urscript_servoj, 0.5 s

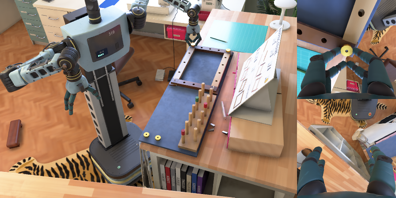R joints 115 69 -86 110 108 -111 -45, 401 -300 1218, 0 0 -100, 0 100 0, 112, tips 19 -66 131, 19 66 131, -19 66 131, -19 -66 131. L joints 72 135 -99 110 -84 65 -158, 136 600 969, 0 -1 -100, -65 -76 1, 24, tips 18 20 131, 19 -20 131, -19 -7 127, -19 8 128. Torso joints 768. Base. Camera 1314 -574 2049, -61 40 -69, 62 78 -9
servoj([1.9987, 1.1975, -1.5089, 1.9226, 1.8931, -1.9437, -0.7791]) # right
rq_move(0) # right
set_thumb([0.019, -0.066, 0.131]) # right
set_index([0.019, 0.066, 0.131]) # right
set_middle([-0.019, 0.066, 0.131]) # right
set_ring([-0.019, -0.066, 0.131]) # right
servoj([1.2518, 2.3622, -1.7305, 1.9209, -1.4696, 1.1358, -2.7647]) # left
rq_move(201) # left
set_thumb([0.018, 0.020, 0.131]) # left
set_index([0.019, -0.020, 0.131]) # left
set_middle([-0.019, -0.007, 0.127]) # left
set_ring([-0.019, 0.008, 0.128]) # left
set_torso([0.768])
set_base([0.000, 0.000, 0.0000])

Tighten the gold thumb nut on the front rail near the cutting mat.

servoj([1.9978, 1.1976, -1.5097, 1.9233, 1.8921, -1.9425, -0.7791]) # right
servoj([1.2044, 2.3987, -1.7280, 1.9995, -1.4784, 1.0917, -1.8176]) # left
rq_move(178) # left
set_thumb([0.018, 0.025, 0.131]) # left
set_index([0.019, -0.026, 0.131]) # left
set_middle([-0.019, -0.022, 0.131]) # left
set_ring([-0.019, 0.023, 0.131]) # left
